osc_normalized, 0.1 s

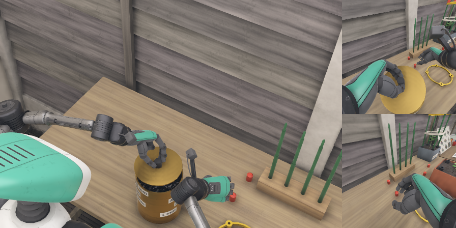R 527 -252 170, 52 32 -79, 52 -85 0, 30, tips 15 24 124, 21 69 125, 3 69 125, -13 70 122, -27 72 110. L 452 -83 238, -8 -48 -87, -98 22 -4, 17, tips 15 -31 124, 24 -63 125, 6 -63 125, -10 -43 56, -22 -42 51. Camera -303 -571 1457, 58 34 -74, 53 -85 2

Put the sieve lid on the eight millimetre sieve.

[0.000, 0.000, 0.000, 0.000, 0.000, 0.000, 0.38, 0.000, 0.000, 0.000, 0.000, 0.000, 0.000, 0.000, 0.000, 0.000, 0.000, 0.000, 0.000, 0.000, 0.000, 0.000, -0.004, 0.000, -0.005, 0.000, 0.000, 0.000, 0.96, 0.000, 0.000, 0.000, 0.000, 0.000, 0.000, 0.000, 0.000, 0.000, 0.000, 0.000, 0.000, 0.000, 0.000, 0.000]
